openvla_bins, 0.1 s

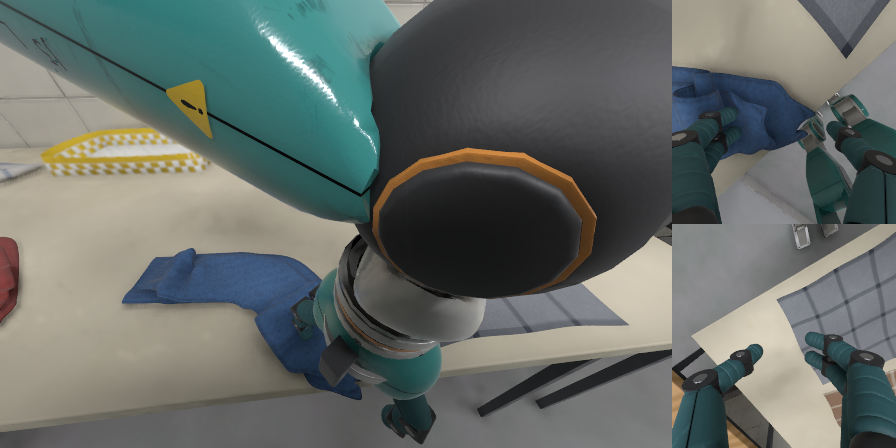R 354 -18 212, 1 77 64, -94 -21 26, 45, tips 0 -32 146, 12 30 147, -12 30 147. L 13 144 230, -10 69 72, 69 57 -45, 94, tips 0 56 146, 12 -57 146, -12 -55 146. Base. Head 0 40. Camera 1050, 0 -77 -64

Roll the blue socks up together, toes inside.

128 128 128 128 128 128 91 128 128 128 128 128 128 128 128 128 128 129 129 130 124 130 186 128 128 128 128 128 128 128 128 128 128 128 128 128 128
